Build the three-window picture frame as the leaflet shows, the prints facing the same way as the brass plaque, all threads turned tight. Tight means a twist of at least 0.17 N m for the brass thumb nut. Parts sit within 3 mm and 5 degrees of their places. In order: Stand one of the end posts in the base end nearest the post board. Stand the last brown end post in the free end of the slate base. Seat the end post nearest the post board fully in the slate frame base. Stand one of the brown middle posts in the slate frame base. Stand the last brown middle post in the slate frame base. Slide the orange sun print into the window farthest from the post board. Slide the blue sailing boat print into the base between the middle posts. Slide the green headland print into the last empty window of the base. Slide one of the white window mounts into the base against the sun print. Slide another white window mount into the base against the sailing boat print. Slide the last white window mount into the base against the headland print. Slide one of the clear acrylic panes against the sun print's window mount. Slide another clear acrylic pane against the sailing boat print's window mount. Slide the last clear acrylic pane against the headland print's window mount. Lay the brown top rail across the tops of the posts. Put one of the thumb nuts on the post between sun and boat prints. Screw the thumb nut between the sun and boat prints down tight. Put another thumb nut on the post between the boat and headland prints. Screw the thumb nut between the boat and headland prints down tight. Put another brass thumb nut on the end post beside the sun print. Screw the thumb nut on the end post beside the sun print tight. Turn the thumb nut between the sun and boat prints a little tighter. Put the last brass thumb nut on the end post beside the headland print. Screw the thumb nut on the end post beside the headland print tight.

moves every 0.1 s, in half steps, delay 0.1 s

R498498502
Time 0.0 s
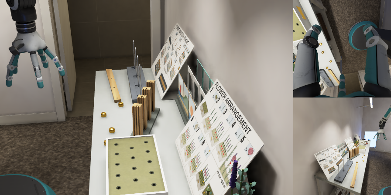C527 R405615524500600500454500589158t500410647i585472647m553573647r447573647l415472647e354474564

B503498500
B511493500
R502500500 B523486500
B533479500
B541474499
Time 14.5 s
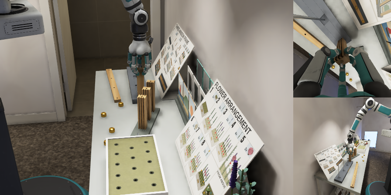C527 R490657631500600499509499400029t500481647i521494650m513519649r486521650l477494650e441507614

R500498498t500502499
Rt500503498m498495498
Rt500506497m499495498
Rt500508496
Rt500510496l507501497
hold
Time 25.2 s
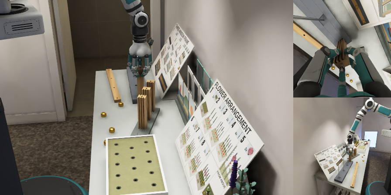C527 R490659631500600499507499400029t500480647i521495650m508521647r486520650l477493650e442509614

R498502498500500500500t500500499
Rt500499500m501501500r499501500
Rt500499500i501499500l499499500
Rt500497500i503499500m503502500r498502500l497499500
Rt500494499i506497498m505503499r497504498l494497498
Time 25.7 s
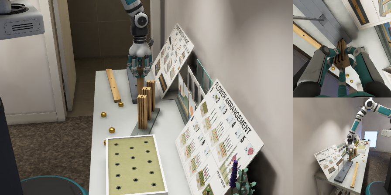C527 R490660631499600499507499400033t500478647i523494650m509523648r485522650l474493650e442509614

Rt500491500i508496498m508504500r496505498
Rt500492500i507497498m508504500r496504498l495498498
Ri504498499m505502500r498502499l498499499
Ri501499499m502500499l500500499
R498494500
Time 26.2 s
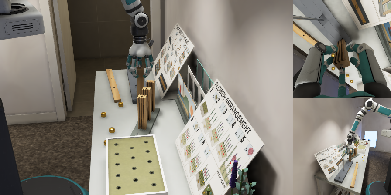C527 R490660631499600499507499400048t500468647i530490647m518526647r481526647l470490647e442509614

R498484500
R498470498m500499500
R498450498
R500436490500502500500
R503432470500506500500
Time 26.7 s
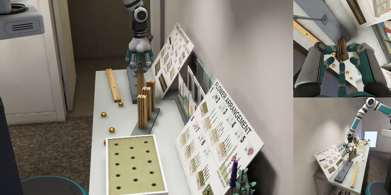C527 R490650630500600499507499400047t500468647i530490647m518525646r481526647l470491647e438502613

R508442444500512500500
R512466419502516500500
R515488401502518500500
R516502395500518500500
R514506395500516500500
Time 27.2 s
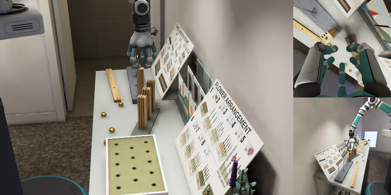C527 R494643609500600500493500400047t500468647i530490647m518525646r481526647l470491647e437496600

R514510397500516498500
R513516401500518498500
R511526413500514500500
R510532431498510500500
R505530460498506500500
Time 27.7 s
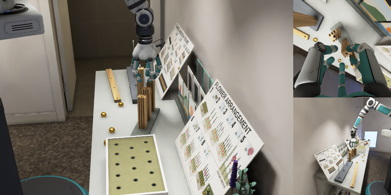C527 R498648585500600501480501402047t500468647i530490647m518525646r481526647l470491647e442501586

R501524484
R499512496500502498500
hold
hold
hold
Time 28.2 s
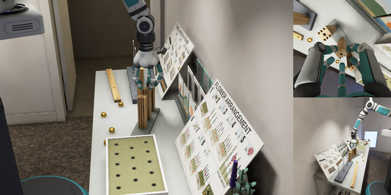C527 R498652583501600501478501402047t500468647i530490647m518525646r481526647l470491647e443503585

hold
hold
R498498502
R497498504
hold
R498498500
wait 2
R496504497
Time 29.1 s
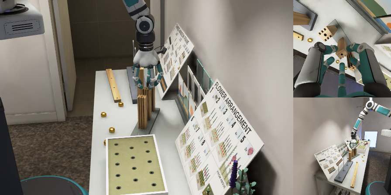C527 R498652583501600501478501402047t500468647i530490647m518525646r481526647l470491647e443503585

R494512497498502502500
R494522497
R496528499
R498528500
R498524500
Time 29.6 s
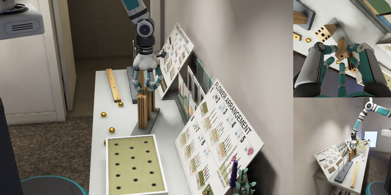C527 R498658583500600500477500403047t500468647i530490647m518525646r481526647l470491647e446508585

R496516499
hold
hold
Rt500503500i497501500m498497500r502497499l503501499
Rt500506502i496501501m498496501r503496501l504501501
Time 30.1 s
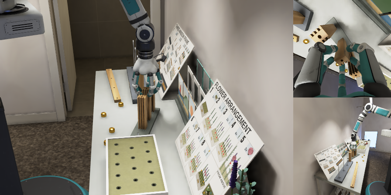C527 R498660583500600500477500403044t500470647i529491647m517524647r482525647l471491647e446509585

Ri496501501m498496501l504501501
Rt500507501i496501501m498496501r503496501l504501501
Rt500509498i496501500m497497500r503496500l504501500
Rt500507498i496501500m497496500r503495499l504501500
Rt500505498i496501500m496495499r504495498l504501500
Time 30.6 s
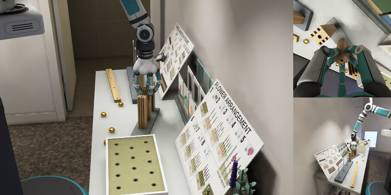C527 R498660583500600500477500403031t500479648i524492648m514520648r486520648l477492648e446509585

Rt500506498i496502500r504494498l505502500
Rt500509497i496502500m497495499
Rt500511495i496502500m497494498r503494498l505502499
Rt500513495i495501500m497492498r502493498l506501499
Rt500513493i494501499m497490496r502491497
R498496500t500514492r502490496
R498486500
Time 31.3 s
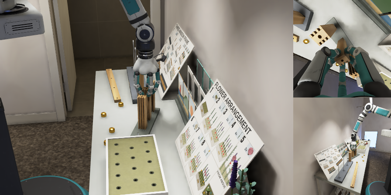C527 R497660583500600500477500403028t500481647i522494650m513520649r487520649l478494650e446509585

R500472500
R498450500
R498432500
R500414502500496500500
R497402508500494500500
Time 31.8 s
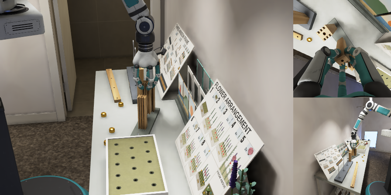C527 R498646583500600500478500402028t500481647i522494650m513520649r487520649l478494650e440499586

R495394517500494500500
R493394531500494502500
R492404549500494502500
R491414565500492500500
R488432581500492500500
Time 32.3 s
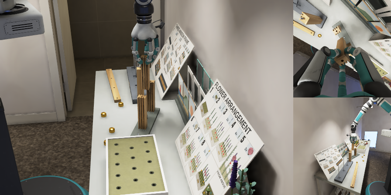C527 R496622591500600499483499401028t500481647i522494650m513520649r487520649l478494650e426483591

R488446591500492502500
R487464599500492502500
R486476603500492500500
R484486607502492500500
R484490607502494500500
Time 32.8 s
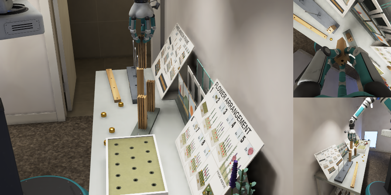C527 R493611617500600498491498400028t500481647i522494650m513520649r487520649l478494650e420479602

R484494605500494500500
R484496605500494500500
R486494607502494500500
R486492607502494500500
R486492605502494500500
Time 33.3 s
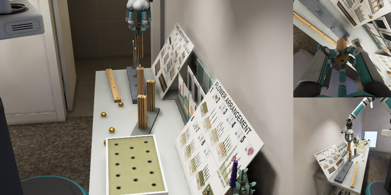C527 R489610646500600498497498400028t500481647i522494650m513520649r487520649l478494650e419482615

R484494605502494500500
R486494605500494500500
R486494605500494500500
R486494605502494500500
R484492603502494500500
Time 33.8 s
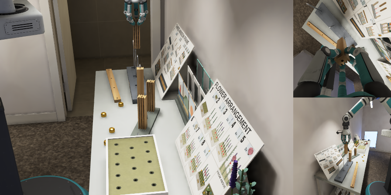C527 R485609676500600498502498400028t500481647i522494650m513520649r487520649l478494650e418488628

R484492603502494500500
R486494605500494500500
R486498605500492500500
R486502603502490500500
R486506595502492500500
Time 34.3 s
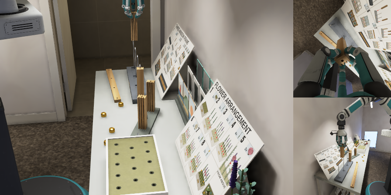C527 R481608708499600498510498401028t500481647i522494650m513520649r487520649l478494650e418500642

R488512583
R491516555
R495518528
R499508508
hold
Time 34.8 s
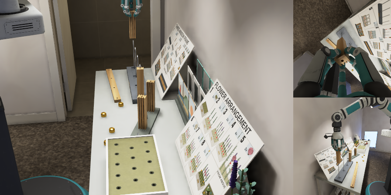C527 R479613721499600498511498401028t500481647i522494650m513520649r487520649l478494650e419510650

hold
hold
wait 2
R499498494
hold
R499496494
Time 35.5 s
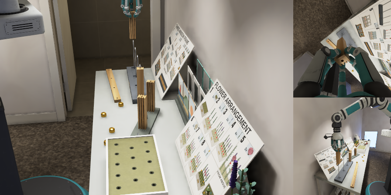C527 R479613721499600498511498401028t500481647i522494650m513520649r487520649l478494650e419510650

hold
hold
hold
R498500498
R500504498498498498500
R500506500496496497500
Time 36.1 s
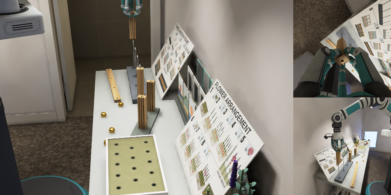C527 R479613721500600498512498401028t500481647i522494650m513520649r487520649l478494650e419510650

R498506500
R498506500498498498500
R498508498
R498508498
R499508496
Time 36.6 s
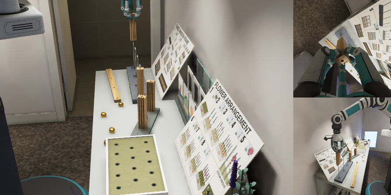C527 R479616721501600496514496401028t500481647i522494650m513520649r487520649l478494650e419512651

R499508496
R499508496
R498504498
hold
hold
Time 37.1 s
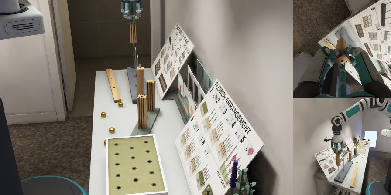C527 R479618721501600496513496401028t500481647i522494650m513520649r487520649l478494650e419513651

hold
R499510496
R499526496
R501548496
R500562498
R498570498
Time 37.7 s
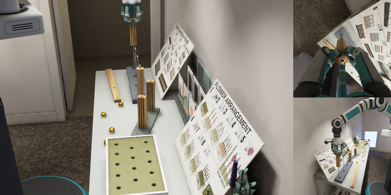C527 R479626721501600496513496401028t500481647i522494650m513520649r487520649l478494650e421519653

R498570498
R499570496
R499570496
R498568498
R498566498
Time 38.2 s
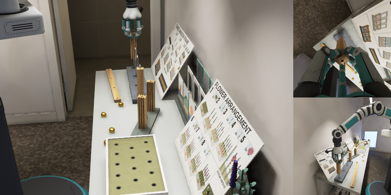C527 R479645721501600496513495401028t500481647i522494650m513520649r487520649l478494650e423532656

R498552498
R499536496
R499516496
hold
hold
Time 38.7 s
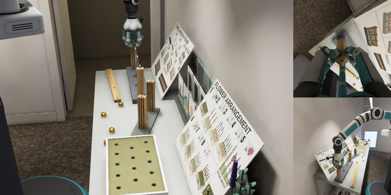C527 R479656721501600496514496401028t500481647i522494650m513520649r487520649l478494650e424538657

hold
R498498498
R498502498
R498504498
R498504498
R499506496
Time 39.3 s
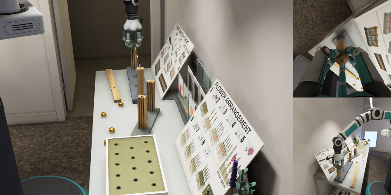C527 R479657721501600496513496401028t500481647i522494650m513520649r487520649l478494650e424539657

R499508496
R498498498t500501500
hold
hold
R498498498t500505498m498492497r503492497
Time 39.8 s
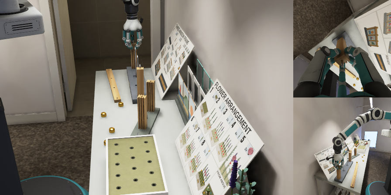C527 R479657721501600496513496401028t500479648i522493650m513519648r486519648l478493650e424539657

Rt500507496m498493497r503493497
Rt500510495i494502498m498494497r503494497l507502497
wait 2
R499496496
R499496496500500498500
R500496498503500496500
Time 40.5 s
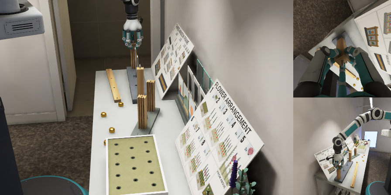C527 R479657721502600496513496401028t500480647i522494650m513520648r487520648l478494650e423539657

R500496498505500497500
R500496498505500497500
R500496498
R498496498498500502500
R498496498495500505500
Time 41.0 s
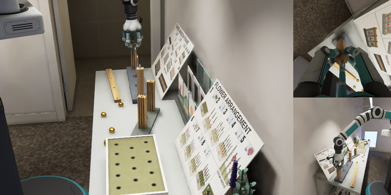C527 R479657721503600497513497401028t500480647i522494650m513520648r487520648l478494650e423537657

R499498496493500505500
R499498496493500505500
R497498495495500505500
hold
R499498496
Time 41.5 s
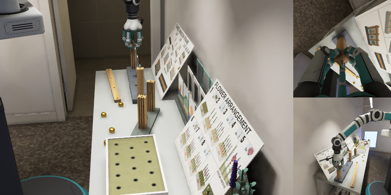C527 R479657721499600493514493401028t500480647i522494650m513520648r487520648l478494650e424542657

R499498496500500498500
R498498498503500496500
R498498498505500495500
R500498498507500495500
R500498498507500495500
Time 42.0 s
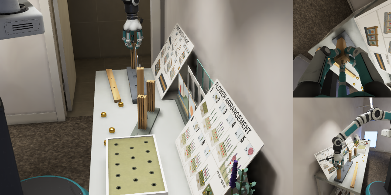C527 R479657721502600496513496401028t500480647i522494650m513520648r487520648l478494650e423539657

R500498498507500495500
hold
R500496498500500502500
R500498498495500503500
R498498498495500503500
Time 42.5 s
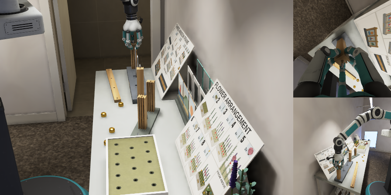C527 R479657721502600497513496401028t500480647i522494650m513520648r487520648l478494650e423539657

hold
R499500496
R499502496
R499504496
R498502498
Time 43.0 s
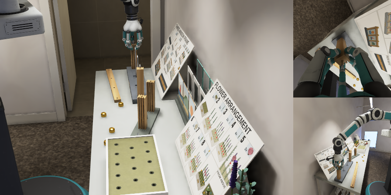C527 R479658721502600496513496401028t500480647i522494650m513520648r487520648l478494650e424540657

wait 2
Rt500501499
Rt500501500i497500499m499497499r501497499l503501499
R498500498500502500500t500501500i501500500m500501500r500501500l500501500
Rt500501500l499500500
Rt500500499m501501500r499501500
Rt500499500i501499500l499499500
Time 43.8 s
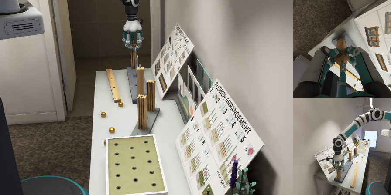C527 R479659722502600496513495401032t500479647i524494650m513522648r487522648l476494650e423541657

Rt500498500i502499500m502501500r498501500l498499500
Rt500494499i505498499m503503499r496504499l495498499
Rt500492499i507497498m504504499r495505499l494497498
Rt500491500i507497497m505505499r495506499l493497498
Rt500495500i504498498m503503499r497503499l496498498
Ri501499499m502501500r499500500
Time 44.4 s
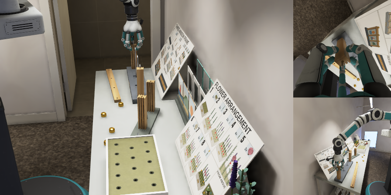C527 R479659722502600496513496401047t500469647i530491648m518526647r481527647l470491648e423541657

R499492496l500500499
R499480496i499500499m500499500
R501462496
R500438498
R501428484
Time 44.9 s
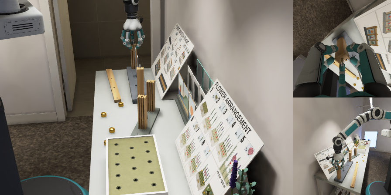C527 R479651721502600496513496401048t500468647i530491646m519526647r481526647l470490646e423534657

R503438446500502500500
R509456412
R512474395502504502500
R513488391502504502500
R513494389
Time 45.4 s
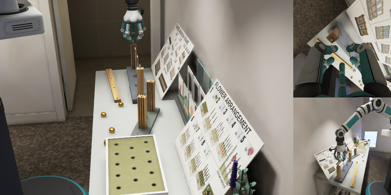C527 R481642703501600497510497401048t500468647i530491646m519526647r481526647l470490646e425514646

R511494388500504500500
R511496388502504500500
R513498389
R513498389500502500500
R513498389500504500500
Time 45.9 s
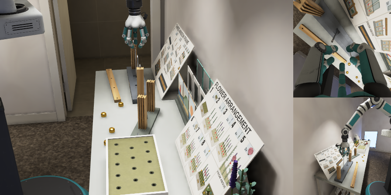C527 R485641674501600498508498400048t500468647i530491646m519526647r481526647l470490646e429502632

R513500391500504500500
R513502391502504500500
R513506389502504500500
R512512393
R509520402500502500500
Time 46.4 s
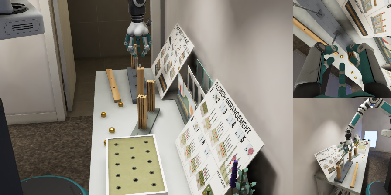C527 R490643642501600500504500400048t500468647i530491646m519526647r481526647l470490646e434498618

R508524420
R505526450500502500500
R502522478
hold
R498500498
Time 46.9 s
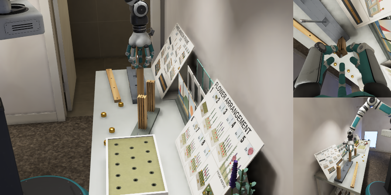C527 R491649630500600500503500400048t500468647i530491646m519526647r481526647l470490646e438501612

hold
hold
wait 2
R498500500
R498500502
hold
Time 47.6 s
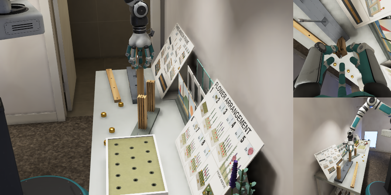C527 R491649630500600500503500400048t500468647i530491646m519526647r481526647l470490646e438500613

hold
hold
R496508497500504500500
R494518497500506500500
R496526497
R498528498
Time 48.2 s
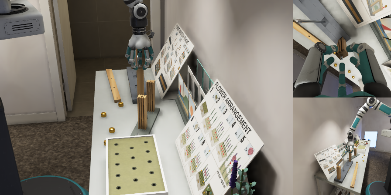C527 R490651631500600500501500400048t500468647i530491646m519526647r481526647l470490646e439503613

R498526498
R498520498
R496512497
hold
hold
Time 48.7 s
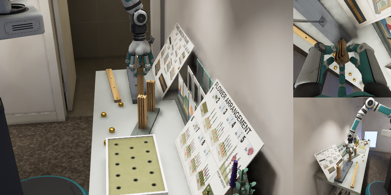C527 R490657631500600500501500400048t500468647i530491646m519526647r481526647l470490646e441506614

hold
Rt500507501i496501501m497496501r503496501l504501501
Rt500506502
Rt500507501i496501501l504501501
Rt500509498i496501500m497496500r503496500l504501500
Rt500507499i496501501m497496500r503496500l504501501
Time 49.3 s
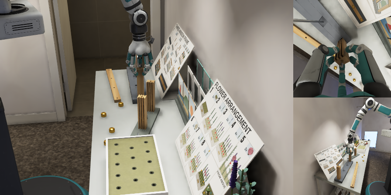C527 R490657631500600500501500400037t500476648i526492648m516522648r484522648l473491648e441506614

Rt500504499i496501500m497495499r503495499l504501500
Rt500505499i496501500m496494499r504495499l504501500
Rt500507497i495502499m496494498r504494498l505502499
Rt500509496i496502500m496493497r504494498l504501500
Rt500510495m496491496r504492497l504501500
Rt500512494i495501500r504491496l505501500
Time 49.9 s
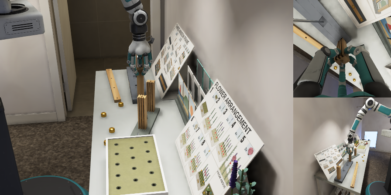C527 R490657631500600500501500400028t500480647i522493649m513520649r487519649l477493650e441506614

Rt500513493i494501499m497490496r503490496l506502499
R500498498500498500500
R500498498500488500500
R498498498500478500500
R498502498500482500500
R498504500
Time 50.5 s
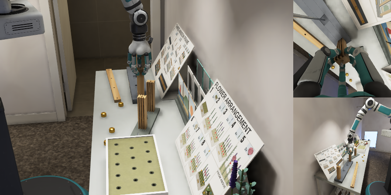C527 R490657630500600500512500401028t500481647i522494650m513520649r487519649l478493650e441506614

R500506500
R500506498
hold
hold
hold
Rt500501500i497500499m499497499r501497499l503501499
